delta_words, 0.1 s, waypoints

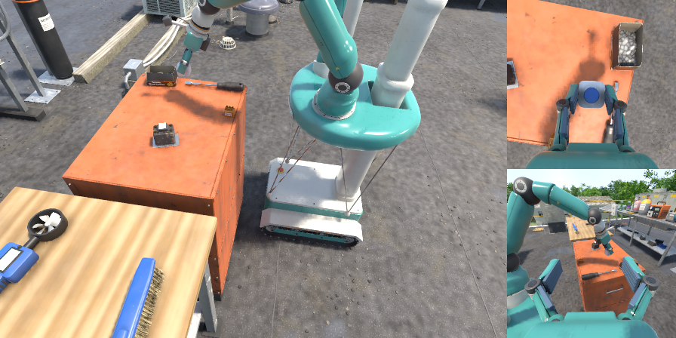R 28 323 1231, -41 7 -91, -91 -2 41, 96. L -218 519 946, -45 89 0, 1 0 100, 43. Camera 1496, 3 74 67, 100 -5 0

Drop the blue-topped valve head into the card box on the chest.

R right 1 down 1 tipaway 0 L left 54 down 9 away 52 tipnear 1 ccw 1 tipright 2 close 10
